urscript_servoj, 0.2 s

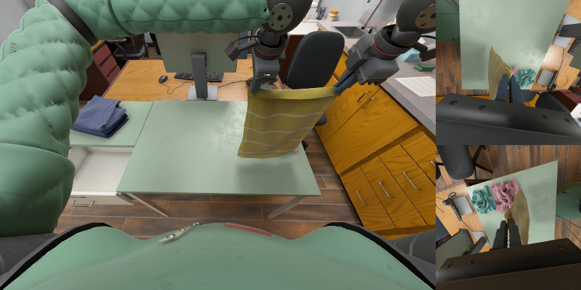R joints 82 80 -60 139 91 -97 -31, 530 -374 1249, 29 0 -96, -96 2 -29, 6. L joints 99 17 -80 125 87 -100 15, 536 -119 1248, 29 0 -96, 96 -2 29, 4. Torso joints 761. Base. Head 0 54. Camera 135 -6 1510, 58 0 -82, 0 -100 0
servoj([1.4267, 1.3974, -1.0404, 2.4330, 1.5878, -1.6908, -0.5393]) # right
rq_move(241) # right
servoj([1.7226, 0.3026, -1.3997, 2.1779, 1.5247, -1.7476, 0.2697]) # left
rq_move(245) # left
set_torso([0.761])
set_base([0.000, 0.000, 0.0000])
set_head([-0.0016, 0.9487])

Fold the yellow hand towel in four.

servoj([1.5007, 1.3110, -1.0426, 2.4232, 1.5913, -1.7436, -0.4726]) # right
rq_move(238) # right
servoj([1.7894, 0.3657, -1.3961, 2.1992, 1.5444, -1.7395, 0.2312]) # left
rq_move(251) # left
